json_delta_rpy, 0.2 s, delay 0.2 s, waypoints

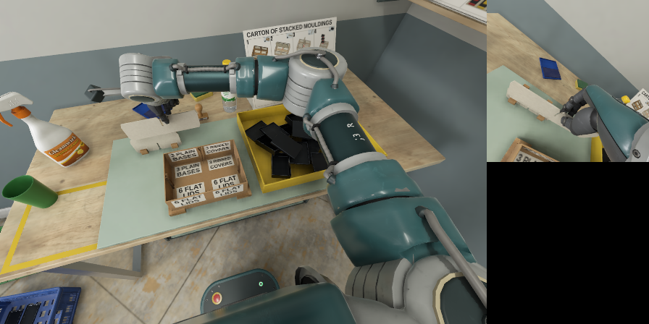R 604 95 177, 3 0 -100, 100 0 3, 0, tips 15 41 124, 24 53 126, 5 54 125, -10 43 55, -22 42 51. Base. Camera 123 -20 575, 54 -15 -83, -26 -97 0

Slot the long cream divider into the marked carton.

{"arm": {"position": {"x": -79.1, "y": -50.0, "z": -0.6}, "rotation": {"roll": 0.0, "pitch": 1.5, "yaw": 0.6}, "thumb": {"thumb_x": 2.6, "thumb_y": 19.3, "thumb_z": -8.2}, "index": {"index_x": -2.9, "index_y": -10.2, "index_z": -4.4}, "middle": {"middle_x": 0.3, "middle_y": -8.2, "middle_z": -4.0}, "ring": {"ring_x": -0.1, "ring_y": 0.3, "ring_z": -0.3}, "little": {"little_x": 0.4, "little_y": 0.0, "little_z": 0.0}}, "base": {"forward": 0.6, "left": -0.8, "turn_left": 0.0}}
